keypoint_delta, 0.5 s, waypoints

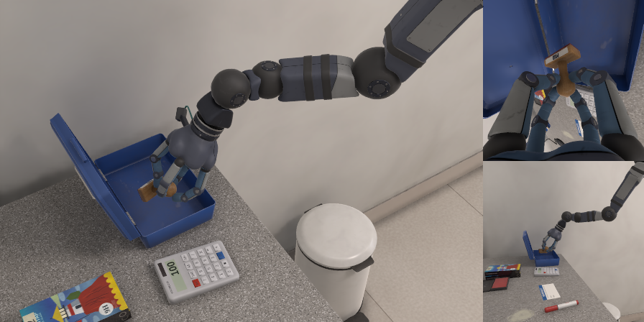R -151 980 874, -51 84 -20, 80 37 -47, 26, tips 0 -18 146, 23 0 146, 1 24 146, -17 0 146. Base. Camera 1100, 0 72 69, 100 0 0

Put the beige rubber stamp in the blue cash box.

R478540528482482537454486559t500518490i473498485m499473485r525502484 B500500500
